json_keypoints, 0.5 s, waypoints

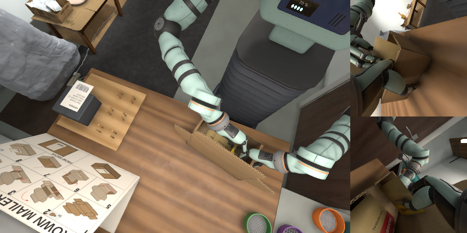R 448 28 91, 17 33 -93, 2 94 34, 6, tips 13 31 104, 17 49 104, 3 49 104. L 455 104 15, 38 0 -93, 0 100 -1, 6, tips 12 -30 103, 17 -47 103, 3 -50 104. Base. Camera 633 -72 662, -27 -20 -94, -56 83 -2
{"right": {"points": [427.1, -11.7, 201.7, 447.6, 16.4, 86.1, 448.2, 40.4, 94.9], "thumb": [13.2, 30.7, 103.9], "index": [17.5, 48.8, 104.3], "middle": [3.0, 48.9, 104.3]}, "left": {"points": [409.4, 104.4, 126.2, 455.0, 117.0, 15.1, 455.0, 90.8, 15.3], "thumb": [11.8, -29.7, 103.5], "index": [17.0, -47.5, 103.4], "middle": [3.3, -49.7, 104.2]}, "base": [0.0, 0.0, 0.000]}

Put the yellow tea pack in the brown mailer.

{"right": {"points": [426.8, -15.1, 163.5, 448.9, 20.1, 50.2, 449.6, 43.8, 60.7], "thumb": [13.1, 29.8, 104.1], "index": [17.5, 49.9, 104.4], "middle": [3.2, 50.2, 104.6]}, "left": {"points": [411.3, 104.5, 117.8, 456.4, 115.0, 6.7, 456.5, 95.0, 6.6], "thumb": [13.7, -38.3, 100.6], "index": [17.4, -45.5, 102.9], "middle": [3.3, -49.9, 103.6]}, "base": [0.1, 0.0, 0.000]}
